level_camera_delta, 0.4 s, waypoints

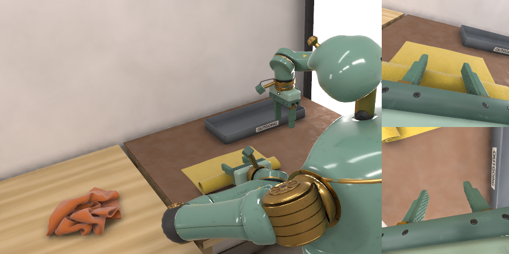R 251 708 1351, 1 100 0, -44 0 90, 65. L 64 746 1163, -42 21 88, 90 0 43, 63. Base. Camera 1653, -5 46 89, 100 10 0

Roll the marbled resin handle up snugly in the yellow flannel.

R500501501 L503510495500500500500 B500500500
